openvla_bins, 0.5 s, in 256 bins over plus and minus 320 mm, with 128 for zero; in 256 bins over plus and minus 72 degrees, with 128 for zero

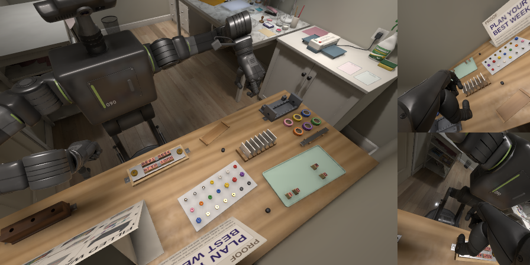R -356 105 584, -1 56 83, -27 -80 54, 22, tips 16 21 107, 16 73 108, 6 44 74, -10 40 66, -21 39 59. L 172 -152 674, 0 60 80, -55 -67 50, 17, tips 17 -24 107, 17 -69 107, 6 -44 74, -10 -40 66, -21 -39 59. Base. Camera 694, 0 -59 -81

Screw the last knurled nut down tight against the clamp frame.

done
